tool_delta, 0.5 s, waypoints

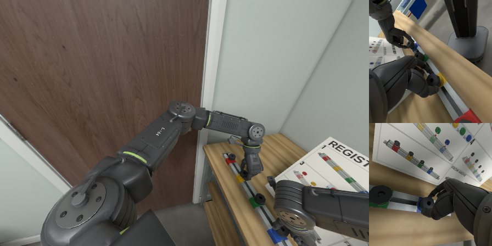R 305 492 125, -18 98 5, 96 19 -21, 17, tips 14 19 104, 14 59 106, 6 38 53, -9 36 47, -18 35 43. L 262 492 318, -2 98 18, -13 -18 97, 17, tips 11 -19 104, 17 -59 105, 5 -38 53, -8 -36 47, -18 -35 43. Base. Camera 548, 0 57 82, 100 0 0

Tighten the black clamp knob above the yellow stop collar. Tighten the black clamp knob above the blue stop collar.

R499499500500500506512t495489499i501510500m500499503r500499503l500499502 L500499500500499506511t502511500i502490501m500501504r500501503l500501502 B500500500
